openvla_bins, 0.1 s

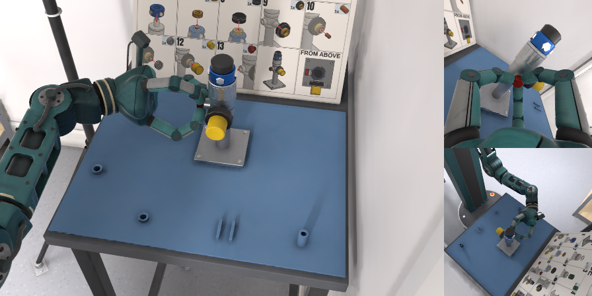R -24 -71 758, 98 13 -12, -18 63 -75, 14, tips 0 -16 135, 13 8 135, -12 7 135. Base. Camera 613, -1 -67 -74

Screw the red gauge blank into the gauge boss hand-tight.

128 128 128 128 128 128 0 128 125 130 131 130 131 124 130 131 128 128 128
